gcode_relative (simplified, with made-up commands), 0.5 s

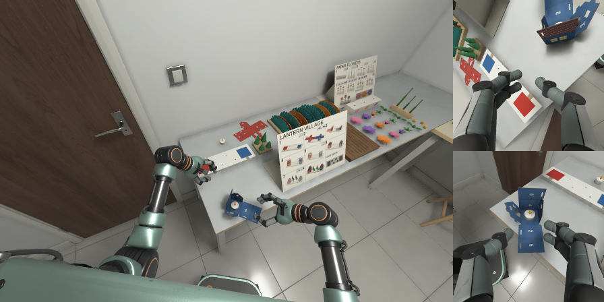R 416 -85 110, 26 73 -63, 96 -25 10, 50, tips 0 -34 146, 12 33 147, -12 33 147. L 529 134 145, 29 -48 -83, -82 33 -47, 21, tips 0 20 146, 12 -18 147, -12 -19 147. Base. Camera 129 12 795, 64 8 -77, 13 -99 0

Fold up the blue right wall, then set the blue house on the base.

T1 G91 G1 X-0.1 Y-0.8 Z-0.1 A0.0 B0.0 C0.0 S50.3
T2 G91 G1 X-0.1 Y-0.8 Z0.2 A0.0 B0.0 C0.0 S22.1
M100 (base) -70.1 -122.5 8.6
